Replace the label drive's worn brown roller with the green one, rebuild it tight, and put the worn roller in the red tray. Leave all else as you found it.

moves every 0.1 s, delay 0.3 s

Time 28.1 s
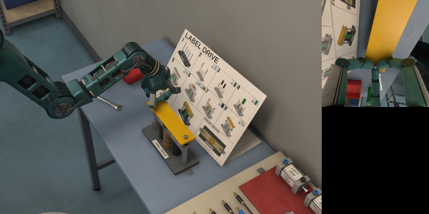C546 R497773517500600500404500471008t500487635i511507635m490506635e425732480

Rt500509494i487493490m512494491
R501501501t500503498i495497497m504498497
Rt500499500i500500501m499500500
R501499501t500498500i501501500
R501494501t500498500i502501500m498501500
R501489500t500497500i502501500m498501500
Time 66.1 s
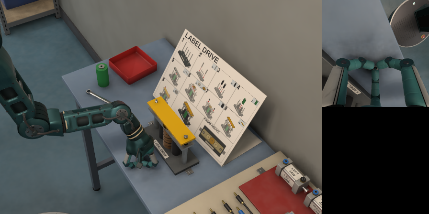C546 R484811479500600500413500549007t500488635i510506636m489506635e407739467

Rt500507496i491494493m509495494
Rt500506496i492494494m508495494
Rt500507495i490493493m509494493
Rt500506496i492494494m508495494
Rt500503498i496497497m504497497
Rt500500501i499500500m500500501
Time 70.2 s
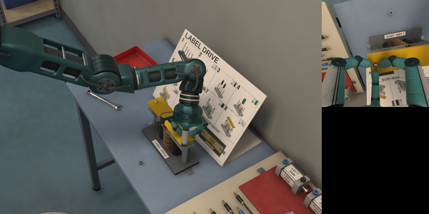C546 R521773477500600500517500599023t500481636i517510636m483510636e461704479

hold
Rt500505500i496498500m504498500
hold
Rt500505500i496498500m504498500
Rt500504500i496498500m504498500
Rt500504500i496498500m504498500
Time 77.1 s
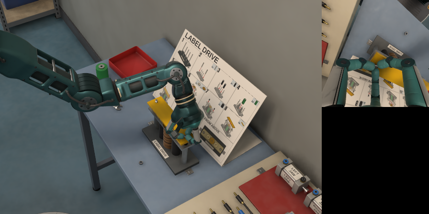C546 R521772477500600500428500569009t500489633i512507636m488507637e444723474

R500491499500525500500t500500502i495497496m505497496
R501490500500553499500
R502494500499561499500t500499502i502501502m499500500
R501504500499562500500
R501512500499559500500
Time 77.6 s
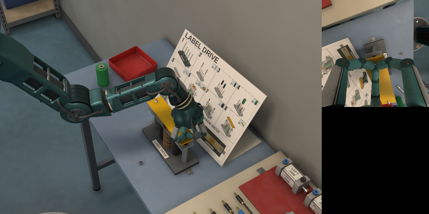C546 R521770477499600500411499545004t500489634i508505634m491505635e443723473

R500512500499522499500
R499509501500474500500
R499508501501445501500t500498502i502501502m499501502
R499508500500438501500t500497503i502501503m498501503
R499508500500437500500i503502503
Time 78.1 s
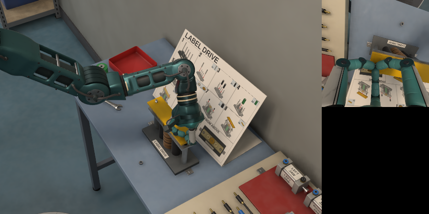C546 R521772477501600500465501594006t500489634i510506634m490506635e450717477

R499508500500440500500t500497504i503502504m498501504
R499502500500474500500t500496504i504502504m497502504
R499494499500521500500t500496505
R500493500500551500500i504502503
R502495501500561499500i501500500
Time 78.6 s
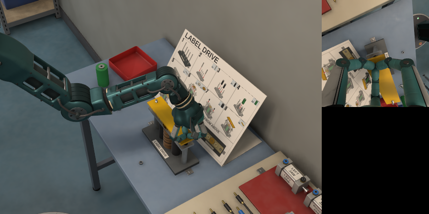C546 R521772477500600500402500518006t500489635i509505635m490506635e440726470

R502503501500562499500t500501499i499499499m501500499
R501512500499560499500t500502497i498499498
R500512500499526500500
R500506500499479500500m501499499
R499504500500448500500
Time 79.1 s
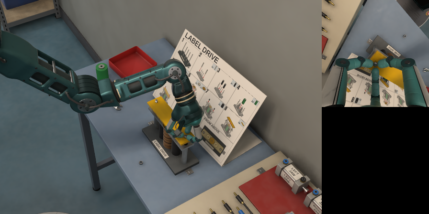C546 R521771477500600501456499590012t500485639i512507638m488507638e451716477

R499504500500438500500t500501500i498499500
R499504500500437500500
R500504500500439500500t500502500
R500498500500470499500i498499500
R500490500501517499500m501499500
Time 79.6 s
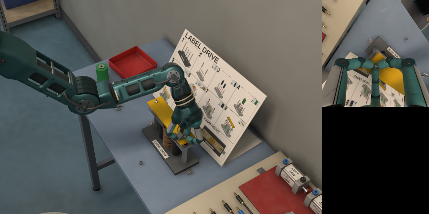C546 R521773477499600500417500555011t500486636i512507636m488507636e442724472

R500488500501549499500m502499499
R501492501500560499500
R500503501499562500500t500499500i501500500
R501512500499561500500t500499500m499500500
R501513499499531500500
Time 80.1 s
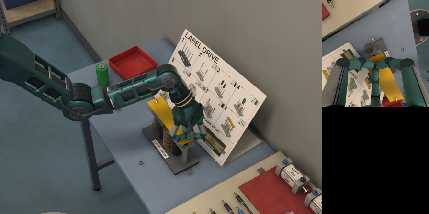C546 R521770477500600501420499560008t500488637i510506636m489506636e445722474

R500509500500483500500
R500508501501449501500t500498503m498501503
R499508501500438501500t500497504
R499508500500437500500m497502504
R499508500500439500500t500496505
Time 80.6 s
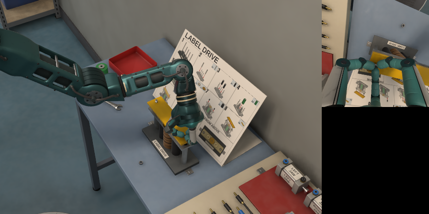C546 R521772477500600500451500587007t500489634i512507636m490506634e447719476

R500503500500465500500m497502505
R499495500500512500500m496502505
R500492500500547500500t500495505
R502494501500560499500t500497503
R502497501500548499500t500501499m501500499
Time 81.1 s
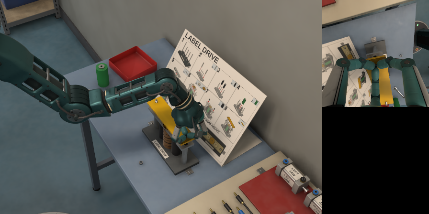C546 R521771477499600500402499522008t500488636i511507637m490506636e441725471

R501498500499525499500t500503497m502499498
hold
hold
hold
R500509501500524500500
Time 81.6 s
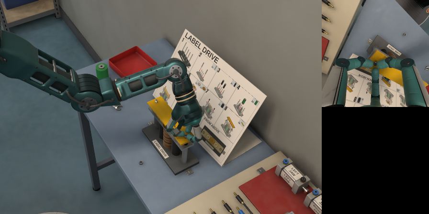C546 R521769477500600500443500582010t500486637i511506636m488507638e447719476

R500516501500541500500
R501513500500511500500
R500508500500467501500
R499507500500443501500m497502504
R498507499500438500500
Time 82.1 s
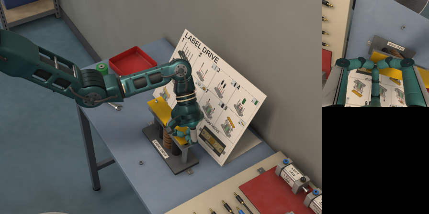C546 R521772477500600500472500596008t500487636i512507637m491505634e452715477

R498507499500438500500i498499500m496503505
R499506499500444500500m495503506
R499499499500483500500i498499499
R499492499500529500500t500500501m494503507
R500492500500555500500
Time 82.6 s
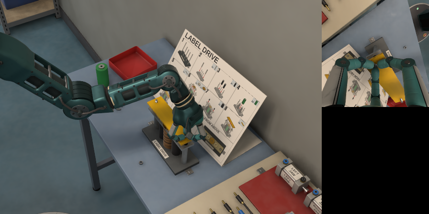C546 R521772478500600500405500530008t500487636i512507637m491505633e440725470

R501496501499561499500m498501501
R501506501499562500500i500500501m502499498
R501513500499557500500m503498497
R500511499499517500500
R499510500500471500500i501501501
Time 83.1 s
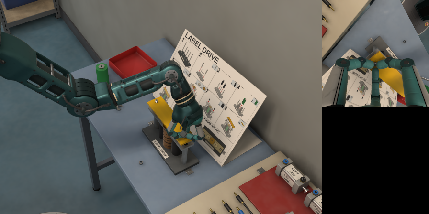C546 R521770478500600501441499581011t500487637i511506636m486508640e448718476

R499509500500444501500i502501502
R499509500500438501500t500497503m500500499
R499508500500437500500t500496504i503502504
R499508499500442500500
R500501499500479500500t500496505i504502505
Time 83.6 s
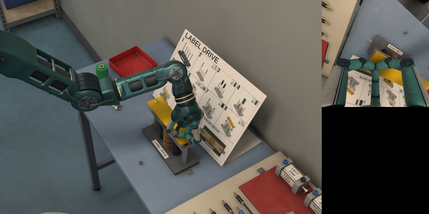C546 R521772477500600500428500569006t500489634i509505634m489507637e444722474

R500493499500525500500t500495506
R501492500500553500500i504502505
R501495501500561499500t500498502i501500500
R501504500499562499500t500502498i499499498
R500513500499559499500
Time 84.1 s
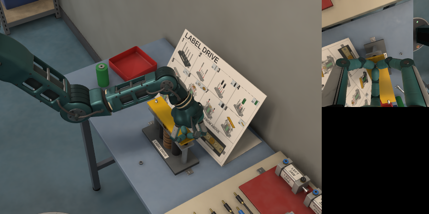C546 R521770477499600500411499545011t500486638i512507638m489507636e443723473

R500512499499522500500
R500509499500474501500
R499507500500445501500t500501499i499499500m498501504
R499507500500438500500m497502505
R499507499500438500500m497502506
